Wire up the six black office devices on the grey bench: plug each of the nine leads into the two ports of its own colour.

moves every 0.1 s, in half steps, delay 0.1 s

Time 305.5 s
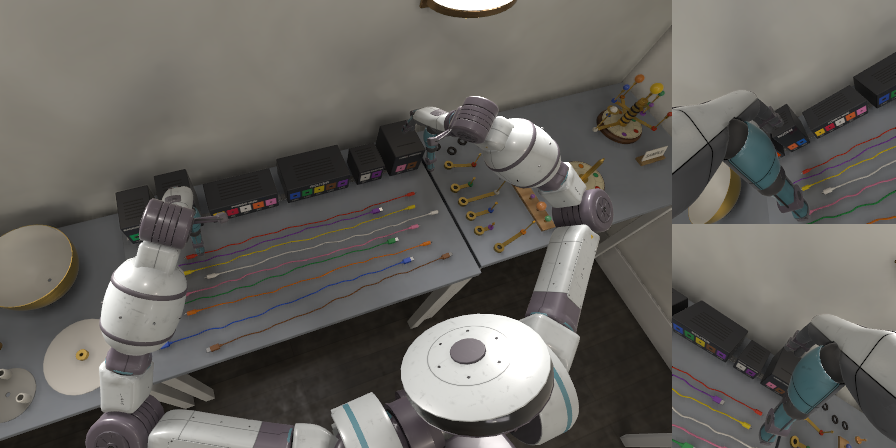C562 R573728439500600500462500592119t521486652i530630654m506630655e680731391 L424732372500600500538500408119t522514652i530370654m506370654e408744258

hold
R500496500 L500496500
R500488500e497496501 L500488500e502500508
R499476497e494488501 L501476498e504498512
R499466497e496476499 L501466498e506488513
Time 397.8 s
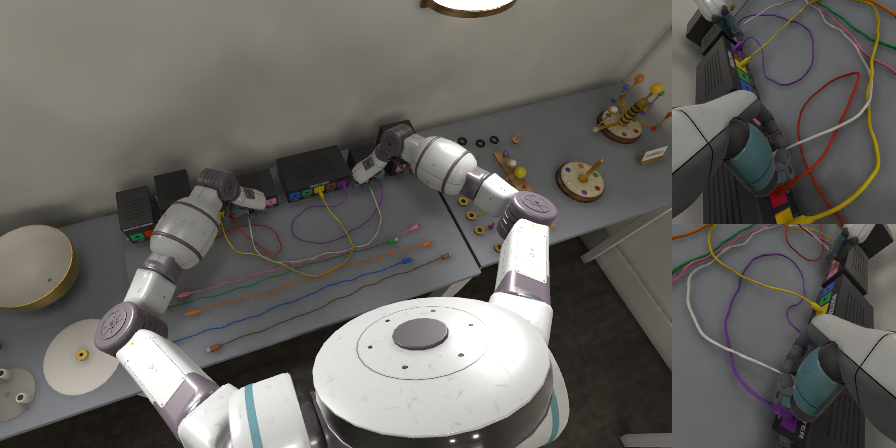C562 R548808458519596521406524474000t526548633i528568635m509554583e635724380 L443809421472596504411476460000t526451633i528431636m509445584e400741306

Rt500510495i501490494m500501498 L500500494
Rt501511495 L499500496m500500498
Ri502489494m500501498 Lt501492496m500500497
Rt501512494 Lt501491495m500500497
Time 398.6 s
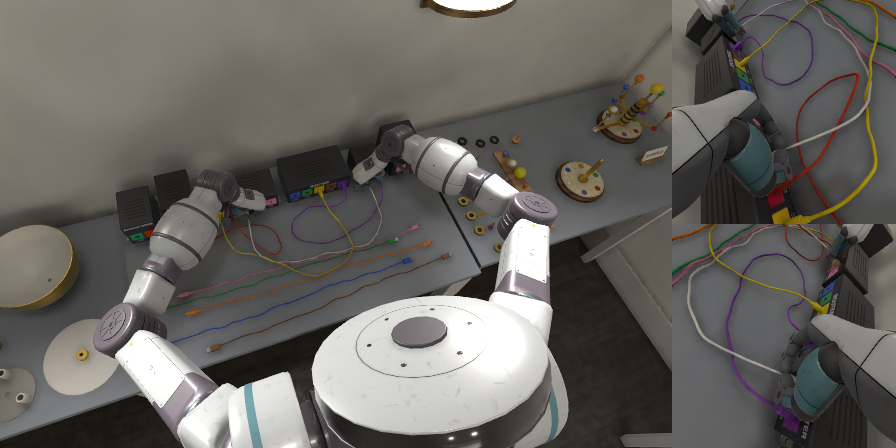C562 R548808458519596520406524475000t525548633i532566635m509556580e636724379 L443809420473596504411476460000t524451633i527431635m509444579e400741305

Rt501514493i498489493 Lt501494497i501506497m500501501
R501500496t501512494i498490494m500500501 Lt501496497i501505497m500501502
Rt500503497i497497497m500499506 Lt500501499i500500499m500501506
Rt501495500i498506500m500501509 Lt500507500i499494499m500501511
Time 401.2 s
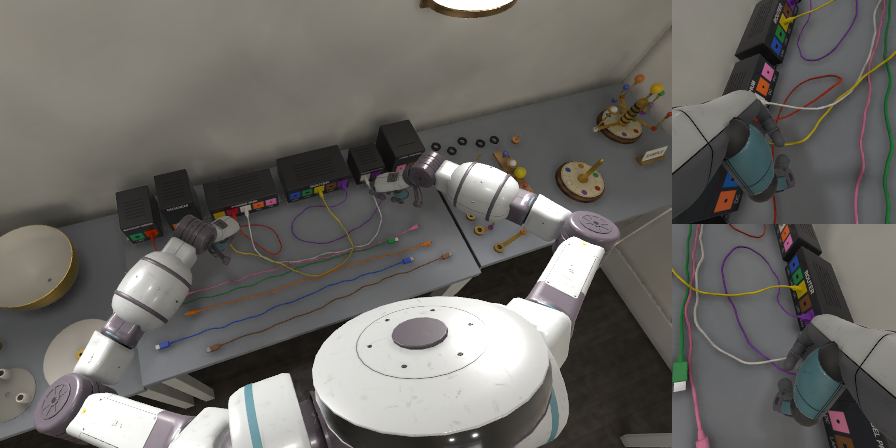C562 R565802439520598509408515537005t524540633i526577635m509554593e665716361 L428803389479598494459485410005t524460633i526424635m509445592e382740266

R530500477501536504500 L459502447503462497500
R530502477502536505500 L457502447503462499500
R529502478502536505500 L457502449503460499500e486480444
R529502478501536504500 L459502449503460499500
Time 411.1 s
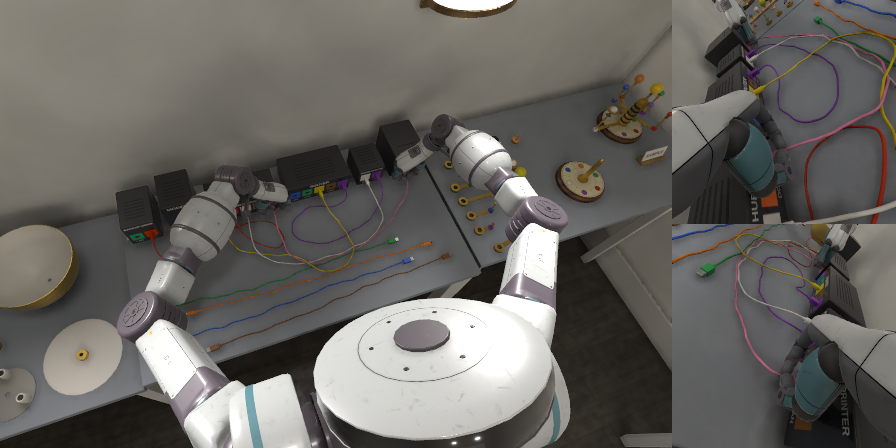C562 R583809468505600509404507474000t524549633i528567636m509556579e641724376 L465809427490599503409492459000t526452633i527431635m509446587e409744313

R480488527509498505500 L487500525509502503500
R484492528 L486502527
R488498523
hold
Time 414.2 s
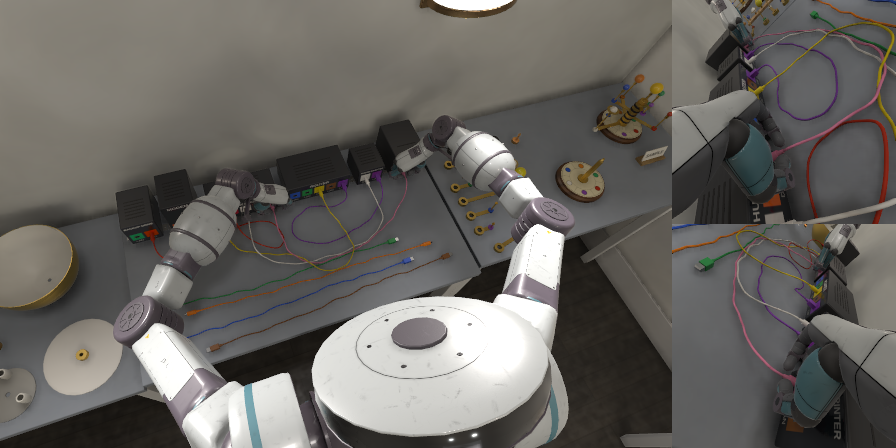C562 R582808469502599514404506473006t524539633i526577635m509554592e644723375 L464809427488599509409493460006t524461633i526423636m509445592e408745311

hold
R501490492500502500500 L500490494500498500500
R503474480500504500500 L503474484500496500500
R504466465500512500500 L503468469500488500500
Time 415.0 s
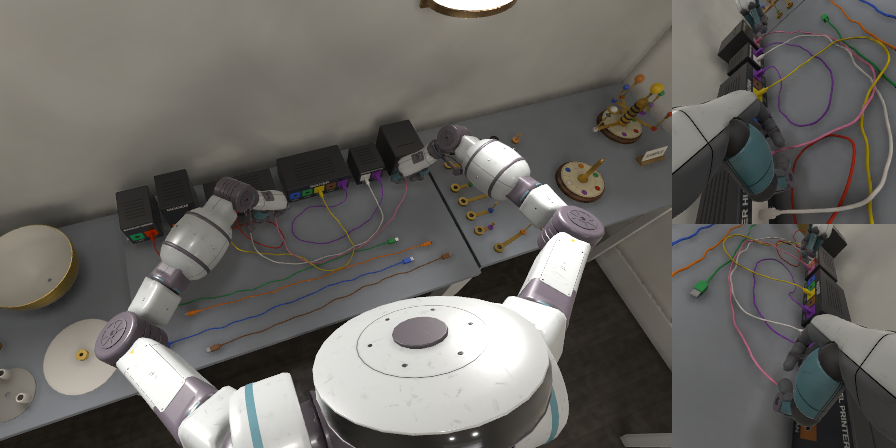C562 R582802458506599514401507491005t524540633i527576635m509555593e658719367 L462803416486599507417493444005t524460633i526424636m509445592e400745301

R485500452499540502500e549474464 L421502423499460497500
R486502455499540502500e543472469 L416502426499460497500
R488500455499540502500 L414502425498460499500
R487500453499540502500 L416500426500460500500
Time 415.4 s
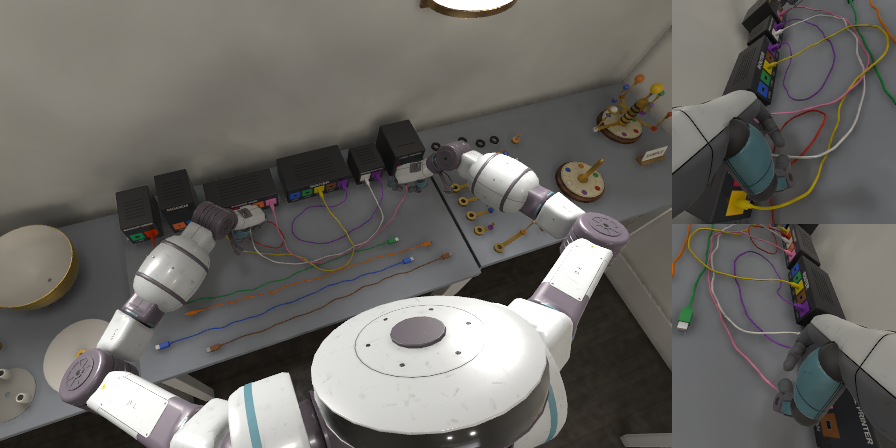C562 R580801449509599511402507519005t524540633i527576635m509555593e668714359 L446803400486599503437494423005t524460633i526424636m509445592e389744281

R487502453499540502500 L417500424500462500500
R486502455499540502500 L415502423498462499500e462464404
R486502455499540502500 L414502425498460499500
R486500455499540502500 L414502425500460500500
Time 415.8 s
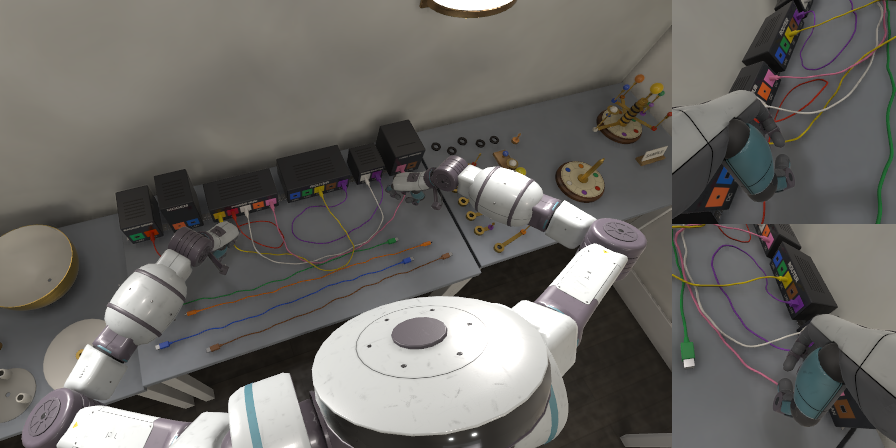C562 R577802439511599507411506546005t524540633i527576635m509555593e674710354 L429803384487599499460494408005t524460633i526424636m509445592e380739260

R486502455500540500500 L415504423500460500500
R486502455500540500500 L415502423498460499500
R486500455500540500500 L415502423498460499500
R488500457500540500500 L414502425500460500500
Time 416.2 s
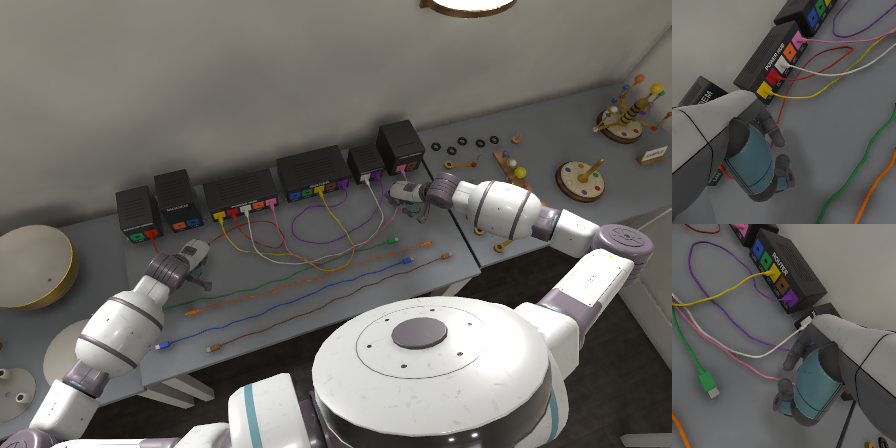C562 R574802429512599504428506569005t524540633i527576635m509555593e677710350 L411803368488599495488494401005t524460633i526424636m509445592e375730241

R486502457498540499500 L414502425499460502500
R485504452497540501500 L417502424498462499500
R484506450500540500500 L416506426498462499500
R486512444500538500500 L422512432500464500500e490434456
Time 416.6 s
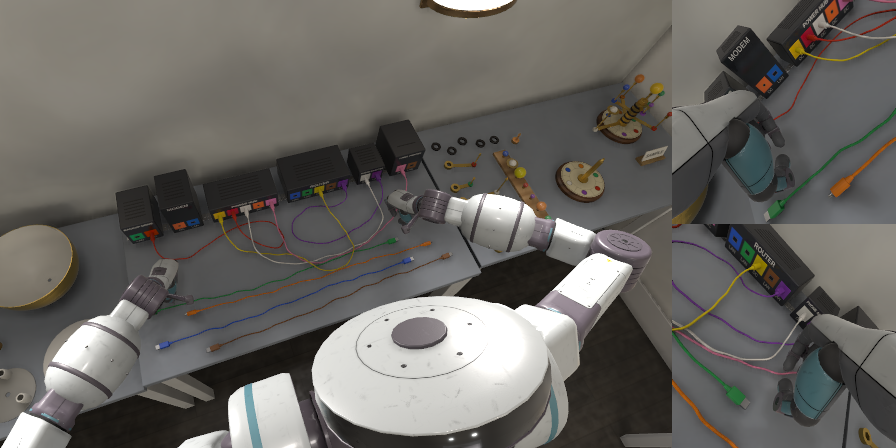C562 R572802420512599499450507587005t524540633i527576635m509555593e677713348 L394803352491599492516494402005t524460633i526424636m509445592e372718226

R483520441500532500500 L436518441499468502500
R486520448498526499500e489524502 L450518457499474502500
R489520460499518497500e490520505 L465518468498482499500
R493510478501510498500 L478510484498488499500
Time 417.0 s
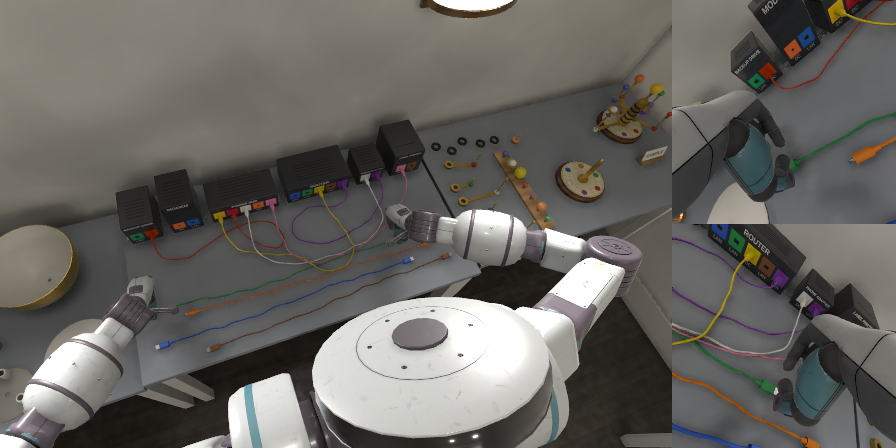C562 R569806408511599496470507595005t524540633i527576635m509555593e676718347 L381807341492599490537494407005t524460633i526424636m509445592e370707218

R497506490
hold
R500500500498500499500 L500500500
hold
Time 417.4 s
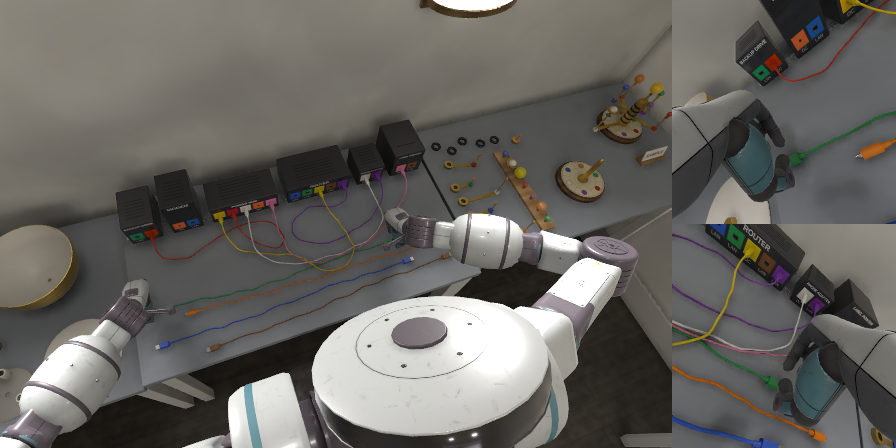C562 R568807406512599496473507596005t524540633i527576635m509555593e675720347 L380808339493599489540493409005t524460633i526424636m509445592e370706218

R498500499
hold
hold
R492512497 L509512503
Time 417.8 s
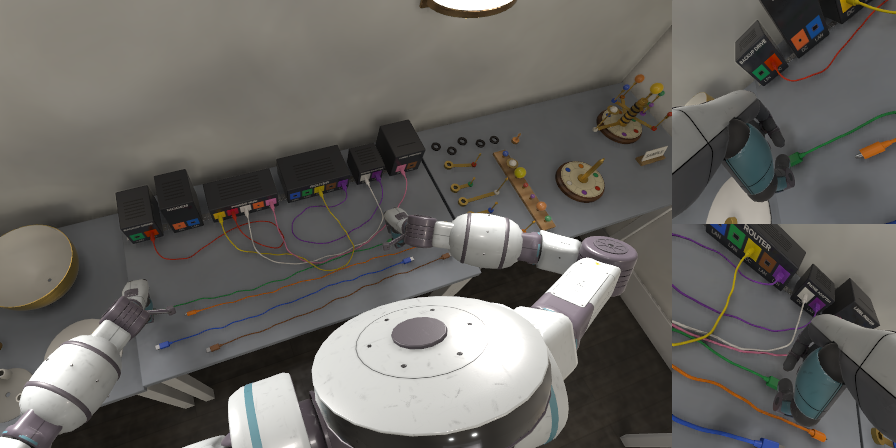C562 R568807406512599496473507596005t524540633i527576635m509555593e675720348 L379808339493599489540493409005t524460633i526424636m509445592e370706218

R483526494 L520524505502502501500
R480538491 L523538506
R485540495 L517538506
R492536497 L509538503
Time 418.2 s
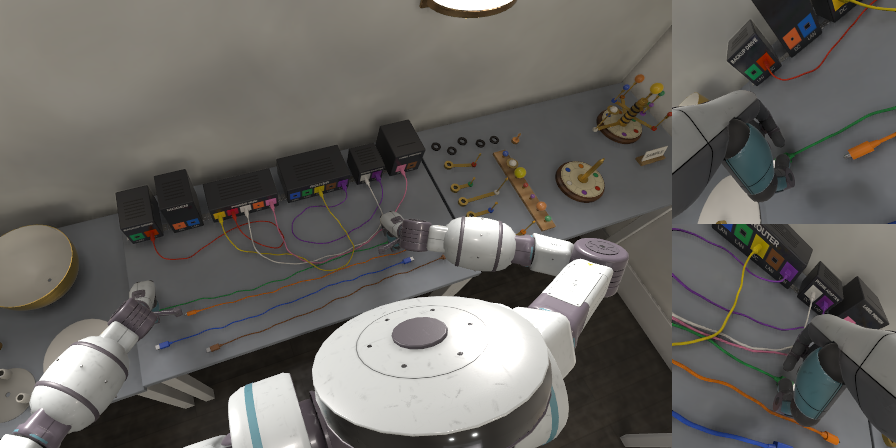C562 R565812405512599496473507596005t524540633i527576635m509555593e672724348 L383813340493599490539494408005t524460633i526424636m509445592e371710218

R496528499 L502530501
R500516500
L501506498
hold
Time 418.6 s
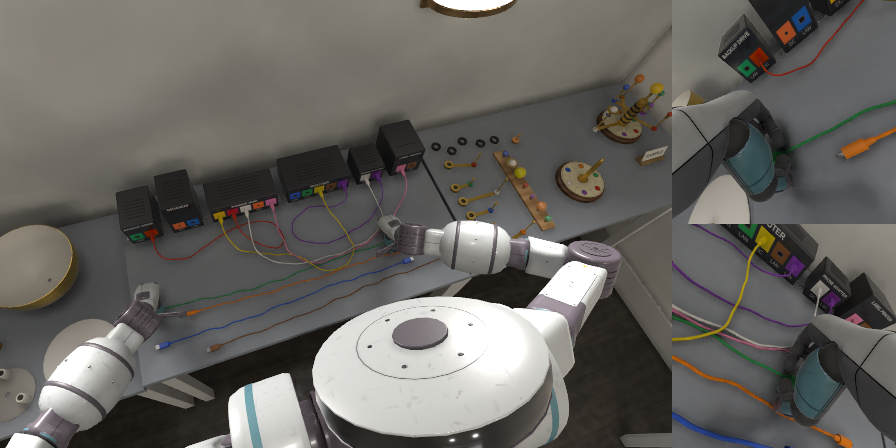C562 R564817405512599496473507596004t524540633i527576634m509555593e671727348 L383817341493599490539494408004t524460633i526424635m509445592e372715219

Ri500501501 L501506498
Rt500502500i500500501 Lt500499500i500501501
Rt500505500i500497501 Lt500495500i500504501
Rt500505500
Rt500504500i500496501 Li500504501
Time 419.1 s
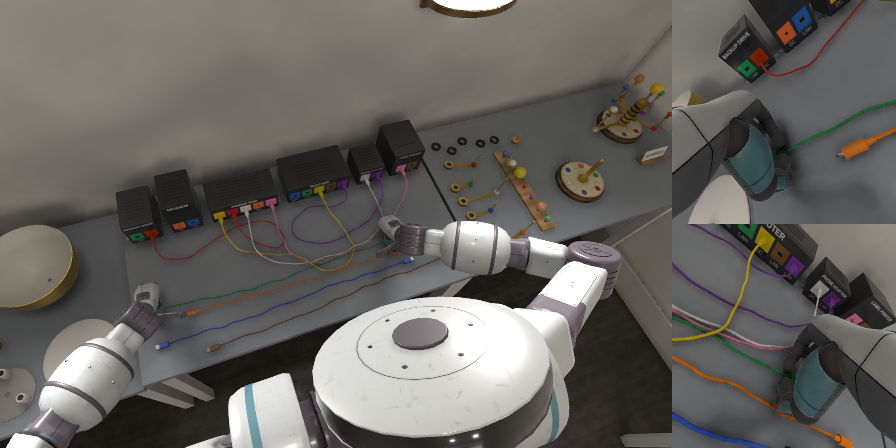C562 R564817405511599496473507596001t524543633i527575634m509555593e671727348 L383817341493599491539494408001t524457633i527426635m509445592e372715219

Rt500503500i500496501 Lt500497500i500504501
Rt500503500i500496501 Lt500497500i500504501
Rt500503500i500496501 Lt500496500i500505501
Rt500498500i500496501 Lt500496499i500505500
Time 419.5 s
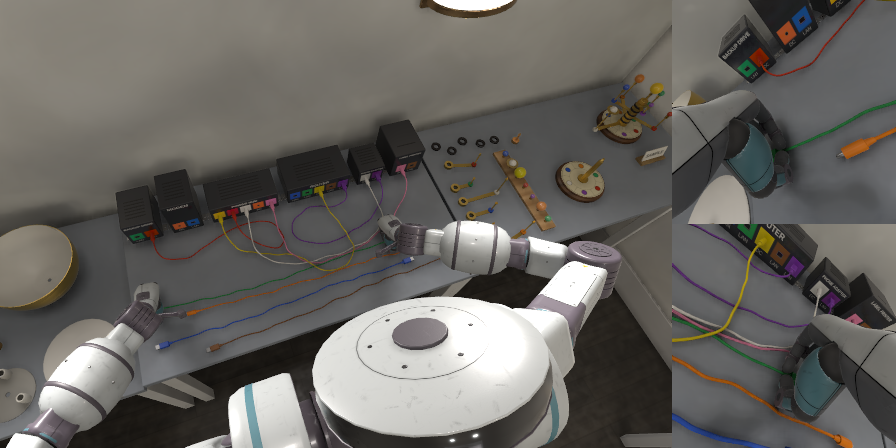C562 R564817405511599496473507596000t524546633i527571635m509555593e671727348 L383817341493599491539494408000t524454634i527430635m509445592e372715219

Rt500499499i500500501 Lt500499499i500502499
Rt501505497i501496498m500500498 Lt501492496i501507496m500500497
Rt502511495i502492495m500499496 Lm500501496
Rt502514493i502489493
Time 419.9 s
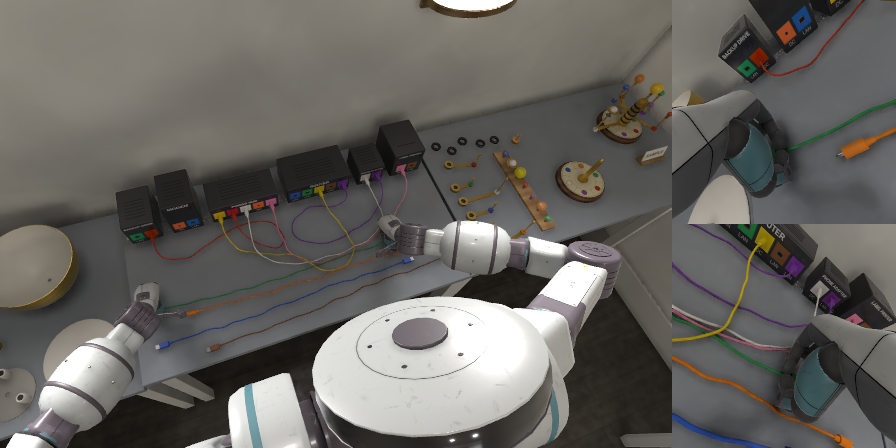C562 R564817405511599496473507596000t524547632i528569634m509555592e671727348 L383817341493599491539494408000t524452633i527432635m509445591e372715219

R501504498t502511495i502490495m500500496 Lt501497499i501504499m500500496
Rt501508497i501492497m500500496
Rt501504498i501495498m500500496 Lm500500499
Rt500502499i500497499m500500496
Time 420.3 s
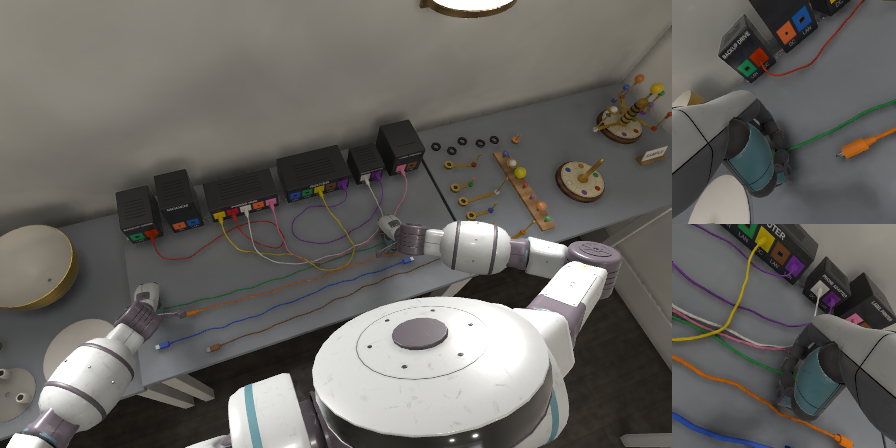C562 R564817405511599496473507596000t525549632i528569634m509554587e671727348 L383817341493599491539494408000t524452633i528431635m509445586e372714219

Rt500502500i500498500m500500499
R500502500 L501502498
R496488501500498500500m500500502 L499488502498504499500
R490472505499492502500 L497468509500510500500
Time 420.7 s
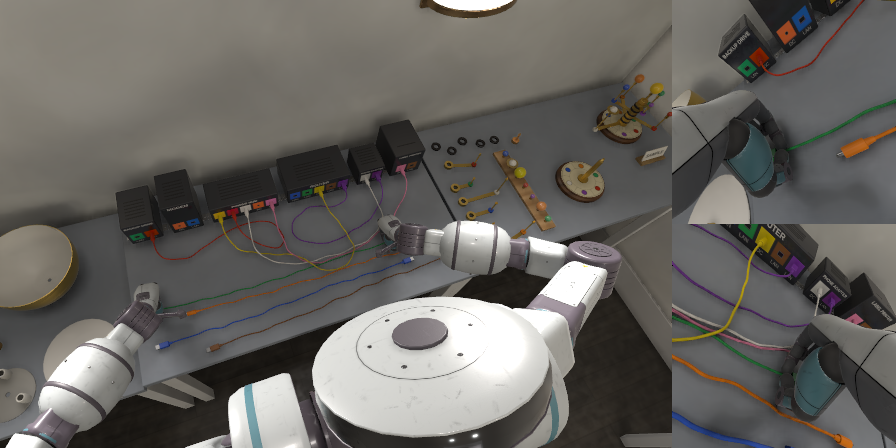C562 R564817405512599496473507596000t524548633i527569635m509554585e671727348 L383817341493599490539494408000t524452633i528432635m509446587e372714219

R477452511501484503500i501497499m500500502 L493448519502518501500
R467446516502478501500t501503498i501496498m500500501 L491444525503526499500
R455458518499472502500t501504498m500500499e487486525 L489460530503532499500m500500499
R448478522499468502500t501505498i501495498m500500497e479494529 L487482536503536499500
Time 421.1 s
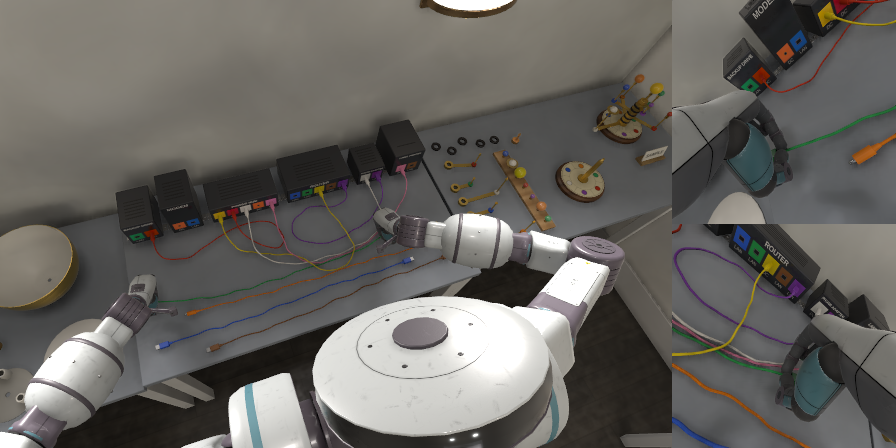C562 R559807407511599499461505592000t524548633i528569636m509554587e671725350 L382807345491599493525495403000t524452633i528432636m509446587e370709219

R444494525499464502500t500503499i500497498 L484496539503538499500
R443498524501464503500 L483496541503540497500
R443496524501464504500m500500501 L487498538503540497500
R443496524501464504500m500500502 L487496538503540499500m500500501
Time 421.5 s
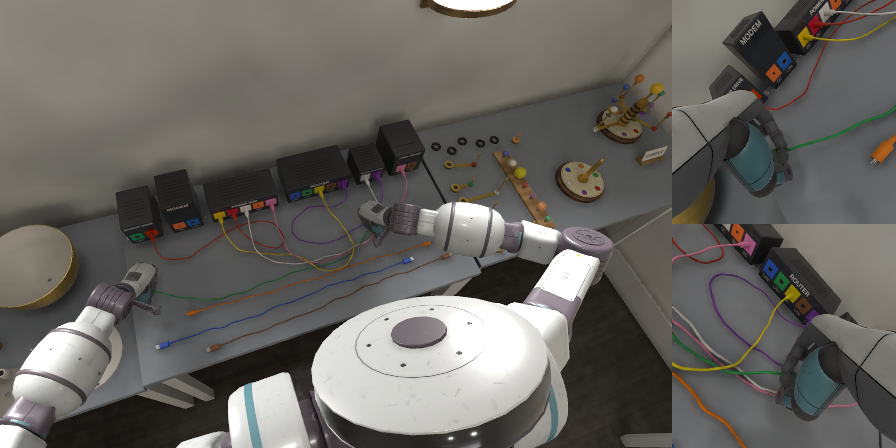C562 R547805412510600501440505580000t524549633i527569636m509554584e666725356 L379806353491600497498497400000t524452633i528432636m509446586e370709222

R443496524501464503500 L485498535503538499500
R443498524501464503500m500500502 L485498537503538499500
R444498525501464503500 L485500537503540499500
R444496525501464504500 L486496540503540499500
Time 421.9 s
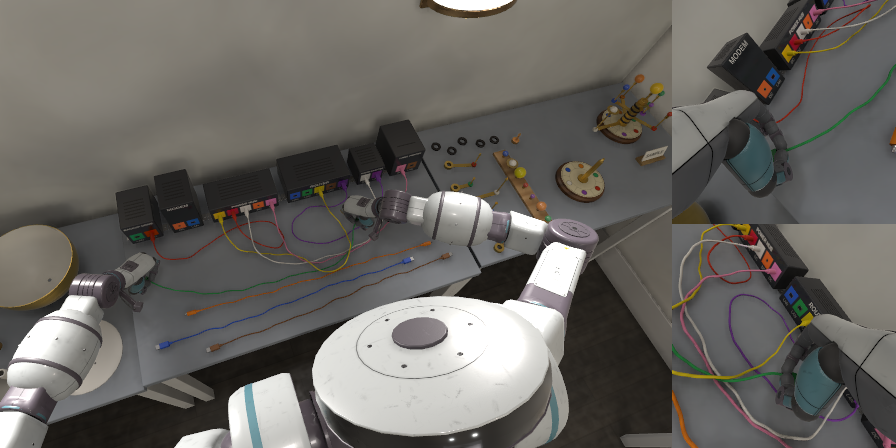C562 R535805418507600505421503561000t524549633i527569635m509554586e659726362 L376805361491600501471498404000t524452633i528432636m509446587e370713228

R444498525501464504500m500500501 L487496538503540499500
R443498524501464503500e456492540 L487498538503540499500
R444496525501462503500 L485498537503538499500
R444496525501462503500 L484498539503538499500
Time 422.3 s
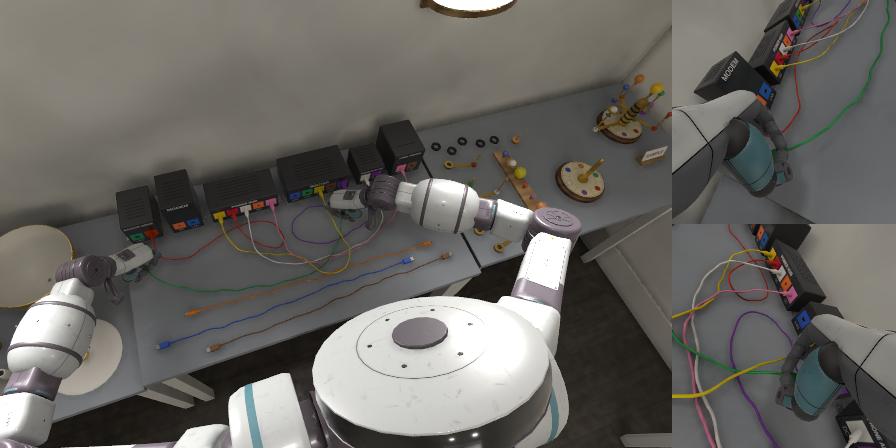C562 R523804423504600507408501539000t524549633i527569636m509554587e650726369 L373804369493600505445500416000t524452633i528432636m509446587e371720237

R444496525499464502500 L484496539503540499500
R443498524499464502500 L486496540502540501500
R444498525501464503500 L484498539502538501500e514520575
R445500523501466503500 L483502536500536500500
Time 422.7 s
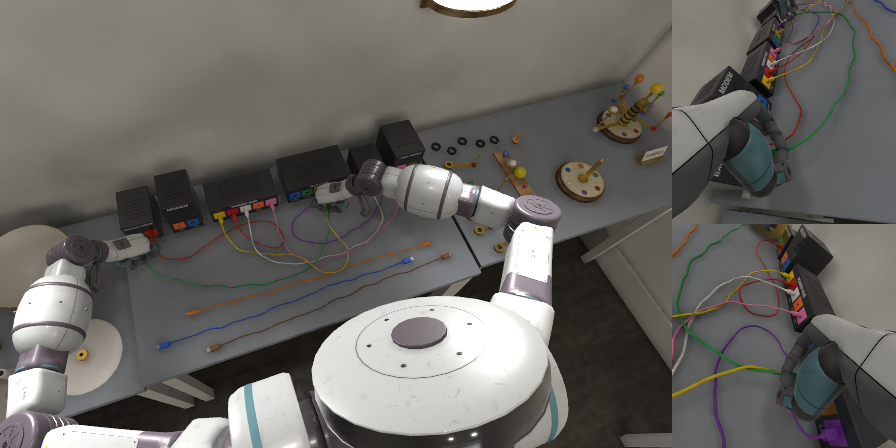C562 R511803428500600508401499513000t524549633i527569636m509554587e639725377 L370804377496600509424502435000t524452633i528432636m509446587e374727250

R448510522501470503500 L476510532500534500500
R452522517499476502500 L472522524500528500500
R464528511499482502500 L471528515500520500500
R474520508501488503500 L474522508500514500500
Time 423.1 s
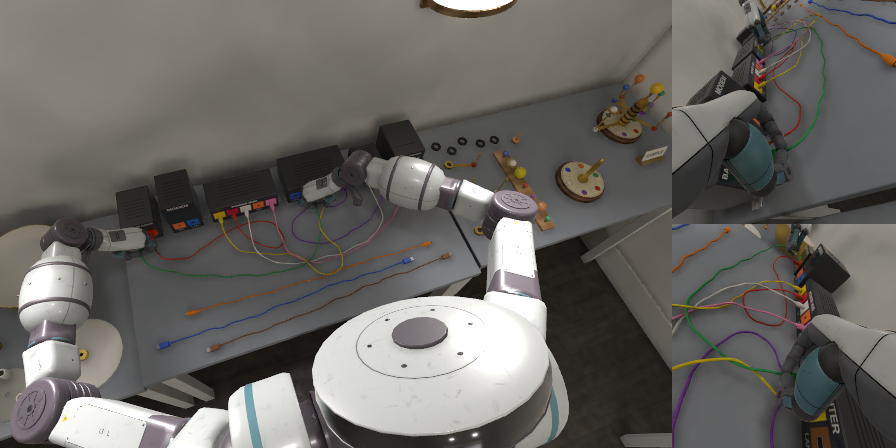C562 R501806432497600508400498493000t524549633i527569636m509554587e626727382 L365807383499599510412504453000t524452633i528432636m509446587e377731266

R489512502502494501500 L484512503499508502500
R496504499 L496504501
Lm500500499
Rm500500499
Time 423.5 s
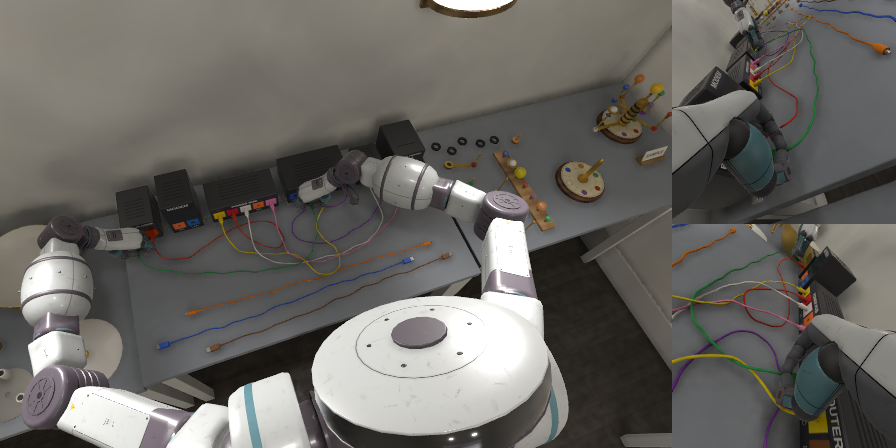C562 R498808433496600509401497489000t524549633i527569636m509554587e622730383 L363809384499599510409503458000t524452633i528432636m509446587e379732272

Rm500501498 Lm500499498
hold
hold
L498502499
hold
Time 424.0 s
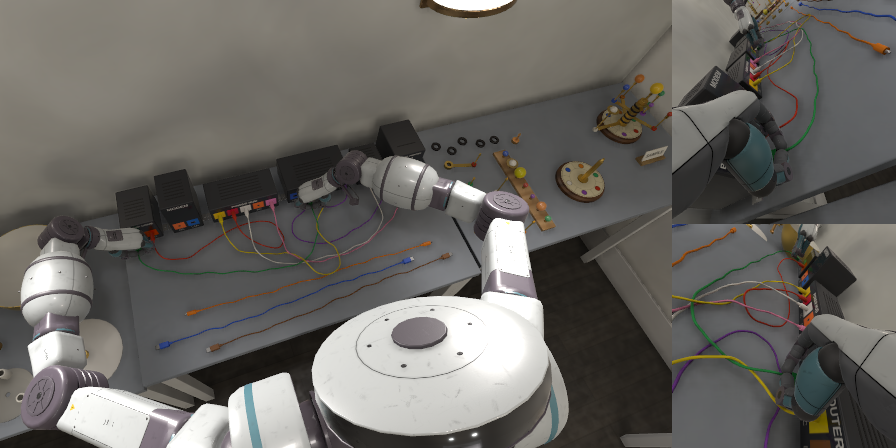C562 R498808433496600508401497489000t524549633i527569636m509555585e622730383 L363809384499599510409503458000t524452633i528432636m509445585e379732272

L500500500
hold
hold
R500500506497500503500 L498500506501500496500
R500500513493500508500 L497498509502500494500
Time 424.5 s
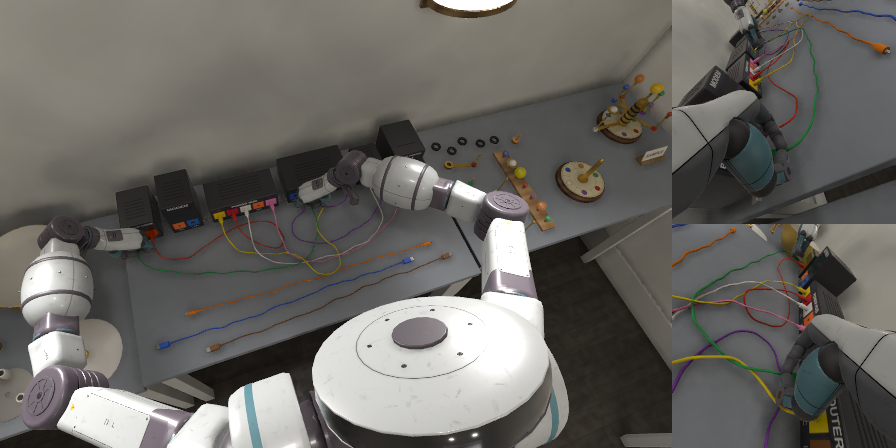C562 R498808433496600509401497489000t524549633i527569636m509555585e622730383 L363809384499599510409503458000t524452633i528432636m509445585e379732272

R497502516493500508500 L495498513502500494500
R495500515 L495498513
R495500513497498501500 L496500511
R496500511498496499500 L495500509
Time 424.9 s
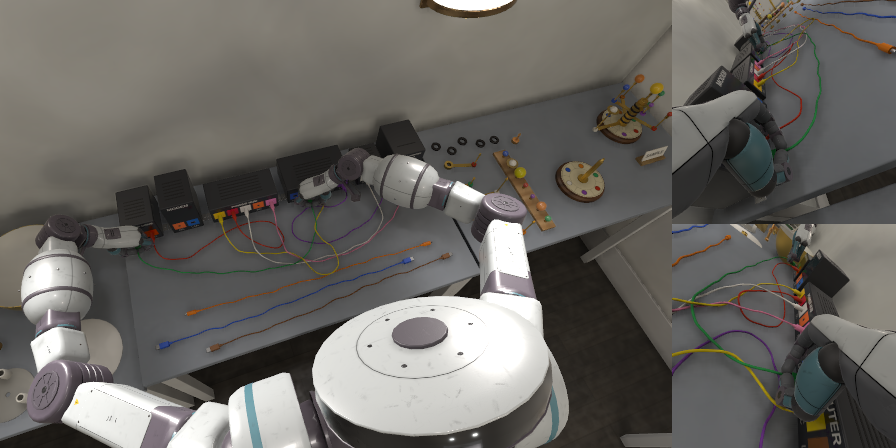C562 R498808435492600505401492489000t524549633i527569636m509555585e620732382 L362809386502599511410507458000t524452633i528432636m509445585e381733275

R497500509500492500500 L497502508
R497498509500488500500 L497500509
R499498510500486500500 L499500510
R497498509500488500500 L498500512
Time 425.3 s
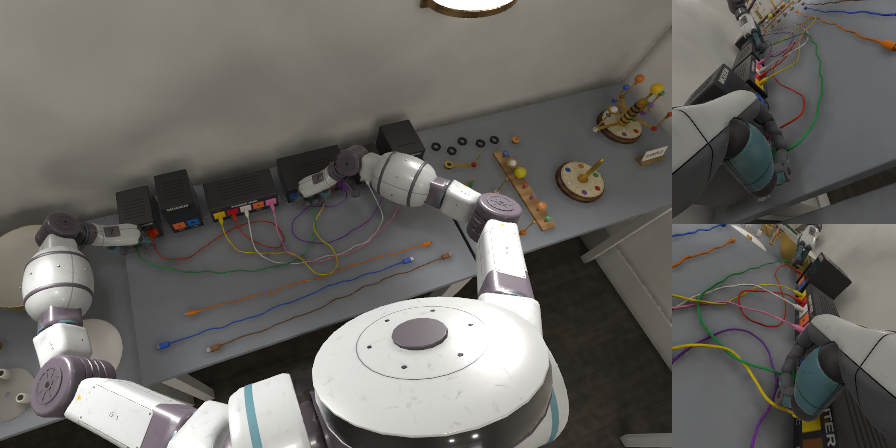C562 R497808437492600503402492484000t525549633i527569635m509555585e618732383 L361809387502599511410507458000t524452633i528432636m509445585e381733278

Rm500499501
Ri501496498 Lm500501501
Rt500504498
Ri501495498
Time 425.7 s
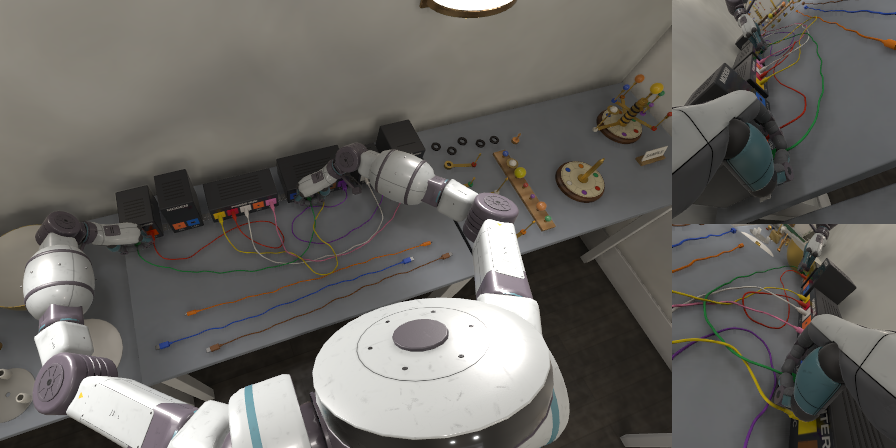C562 R497808437491600503403492479000t525549633i527569635m509554586e616733383 L361809388502599511410507458000t525452633i528432636m509445585e382733279

R499502508501498498500t500505498i501494497m500500499 Lm500500501
R499500508504498495500t499506498e495486509 L499500510503502499500
R499500510507498492500 L500500513m500500501
R498498512508496490500t499507497i501493496m500501499 L500500513503502497500
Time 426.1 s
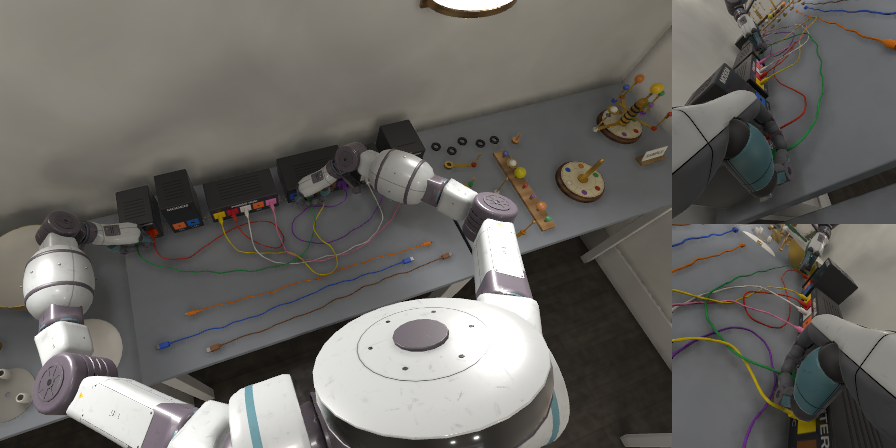C562 R497808437493600504403494478000t526549633i528568636m509554586e615732384 L361809388502599512409507458000t525452633i528432636m509446587e382733279

R499500510508494488500t499505498i501494497 L499500515503502497500
R498500512508496488500t499503498i500497498 L498502516503502497500
R495498515508496490500m500500501 L495500520503502499500t499495498i500505498
R493500519505498491500 L495500521
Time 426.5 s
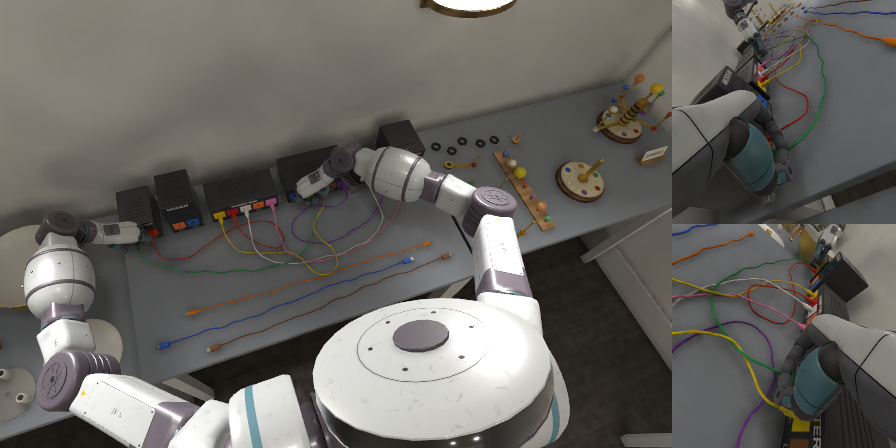C562 R497808438500600510403502475000t526548633i527569636m509555585e614729386 L362809389504599514409510460000t526452633i528432636m509446587e383734281

R491500524505498493500m500499502 L494500523t499494497i501506497m500500499
R492500529504498495500 L495504521
R491500531506498496500 L493502521502500501500t499493497i501507496m500499498
R493500525 L493500521
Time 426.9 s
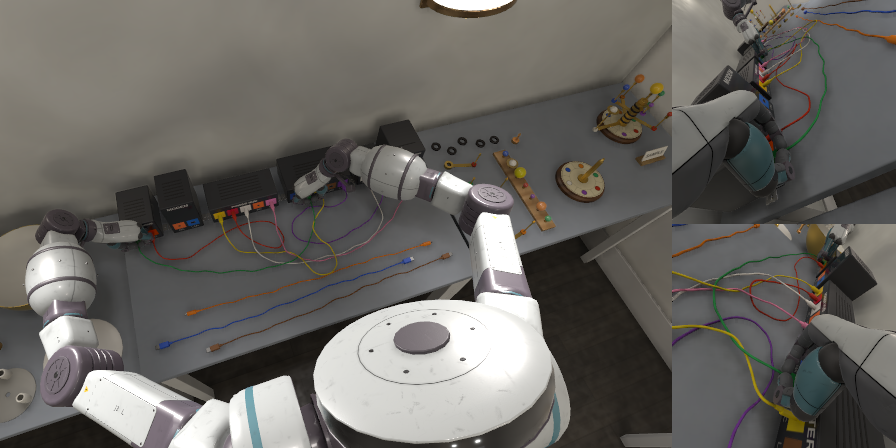C562 R496808439504599513404507472000t527548633i527569635m509554587e611727387 L361809391505599514409510461000t527452633i528432636m509446586e384734283

Lt498492496i501508495m500500498
Rt498505498i501495498 L493500521
Lt499491496i502509495m500500498
L493500519
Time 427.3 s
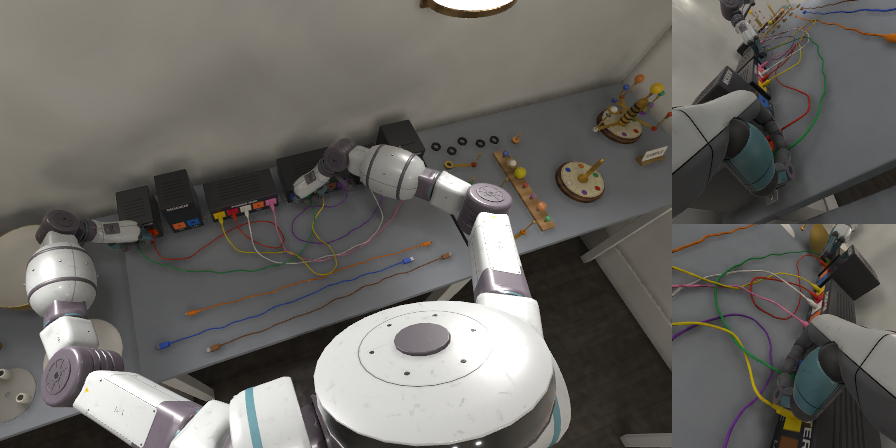C562 R496808440505599515405509472000t527548633i527569635m509554587e610727388 L361809391504599515408510461000t527452633i528432636m509446584e384734283

R499500515t498507498i501494497m500501499 L496500511t498490495i501510494m500499498
R502502507 L501502504
R503502499t498508497i501493496m500501498 L503502499t498489494i501511493m500500498
R504504495 L504502495
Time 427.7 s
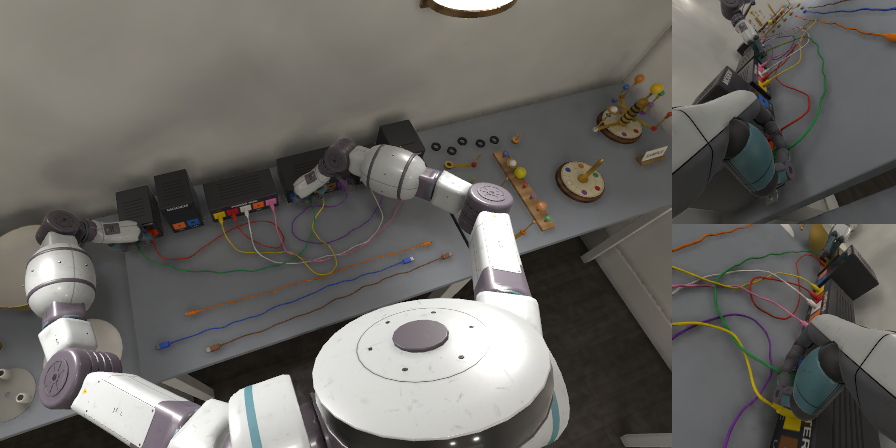C562 R496808440505599515404509472000t527549633i528569636m509555586e611727387 L361809391504599516408510461000t526452633i527432636m509445582e383734282

R504504495t499508496i501491495m500500498 L503500497499500497500
Lt501488494i503512493m500500499
Rt500509495i502490494m500500498 Lt501487493i503513492m500499499
L504500499
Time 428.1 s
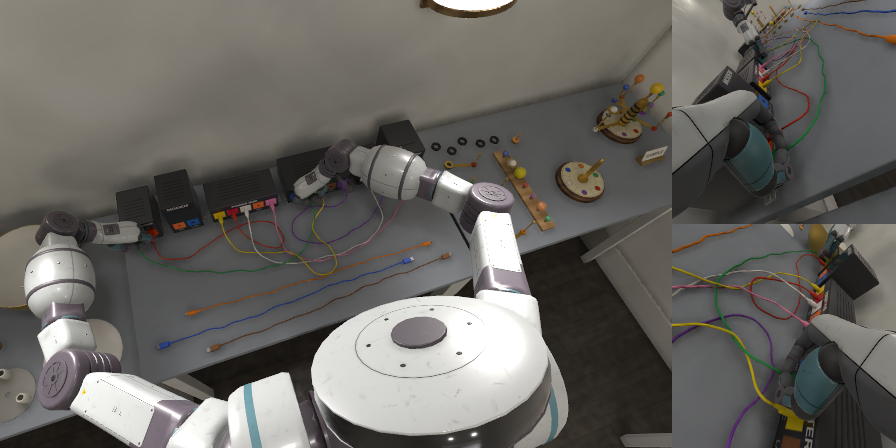C562 R497808439505599515404509473000t525549633i527569636m509555584e612727387 L362809390505599515409511461000t525451633i530433635m509445581e383734281

hold
Rt501510495i502489494m500500498 Lt501486493i496510495m500500499
Lt500488494i495507496
R500500500t501511494i502488493m500500498 L500498500t500491496i495506497
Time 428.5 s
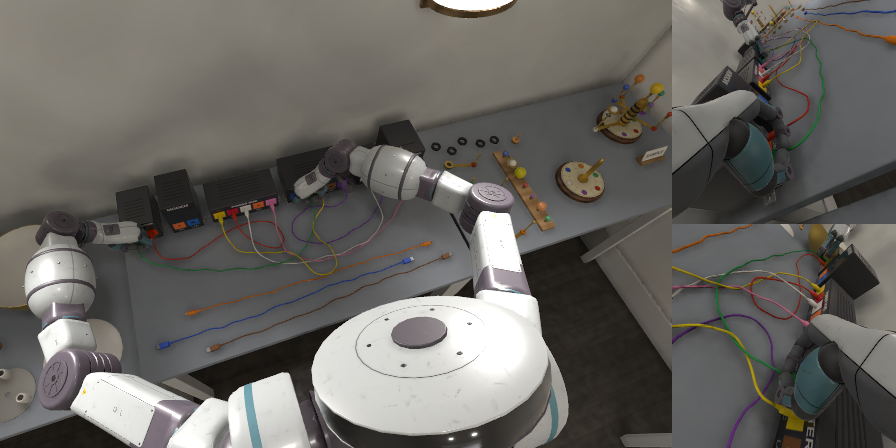C562 R497808439505599514404509473000t525550633i527569636m509555582e612727387 L362809390505599515409511461000t524451633i532434635m509444580e383734281

Lt502490495i499508495m500501501
Rt502512493i503487492m500500499 Lt503489495i501510495
L498498506t504489494i502510494
Rt501512493 Lm500500501
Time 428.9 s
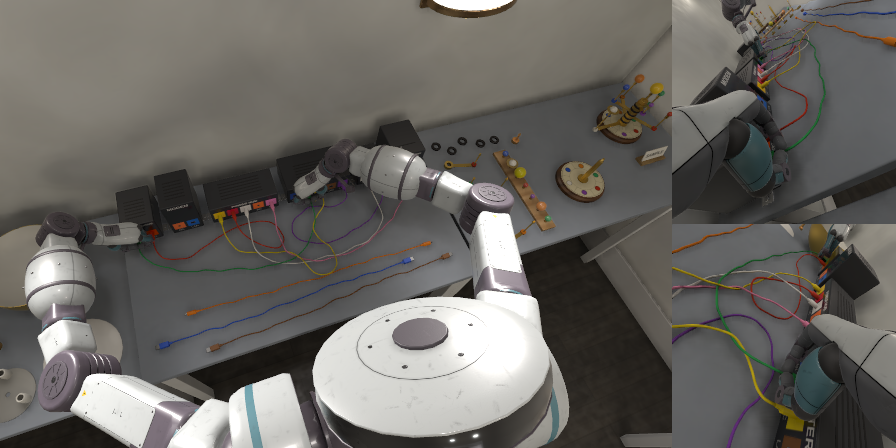C562 R497808439505599514404509473000t525550633i529568635m509555580e612727387 L362809389505599515409511461000t522451633i528433635m509445580e383734280

R501500498t500506496i499493496m500500503 Lt503495496i501504496m500500504
Rt499497499i497502499m500499509 Lt502503499i499496499m500501509
Rt499491500i496508500m499499511 Lt502508500i499491500m499500511
Rt500491501i498509501m499499509 Lt502509501i499491501
